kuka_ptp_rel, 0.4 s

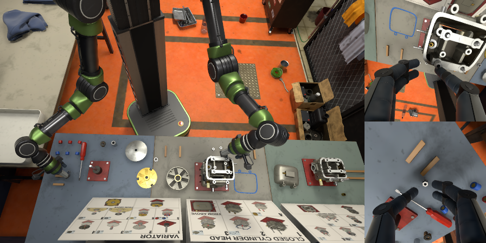R joints 67 11 82 40 -90 95, 323 -618 51, 0 0 -100, -94 -33 0, 25, tips 0 -22 145, 12 20 147, -12 20 147. L joints -8 41 68 43 -113 94, 660 67 251, 0 0 -100, -35 -94 0, 29, tips 0 27 147, 12 -19 146, -12 -19 146. Torso joints 712. Base. Camera 740 -253 1080, -34 23 -91, 48 88 4

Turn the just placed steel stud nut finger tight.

R: PTP_REL {A1 -0.20, A2 0.16, A3 -0.32, A4 -0.11, A5 0.20, A6 0.09}
R: GRIP(26.2)
L: PTP_REL {A1 -0.40, A2 2.18, A3 -4.31, A4 -0.52, A5 1.75, A6 -1.14}
L: GRIP(14.2)
L: SET_thumb({thumb_x 0.0, thumb_y -4.9, thumb_z -2.0})
SET_base({forward -0.4, left 0.0, turn_left 0.03})
